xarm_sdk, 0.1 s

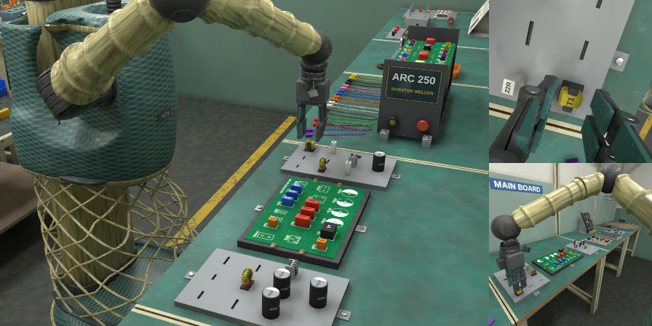R 598 131 56, 0 0 -100, -99 -13 0, 37. Base. Camera 1155 -1192 639, -45 78 -43, 87 50 0
arm.set_servo_cartesian([598.1, 130.5, 56.4, -180.0, 0.1, -82.4])
arm.set_gripper_position(283)
base.move(0.0, 0.0, 0.0)

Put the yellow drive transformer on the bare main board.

arm.set_servo_cartesian([597.8, 131.2, 47.2, -180.0, 0.0, -82.4])
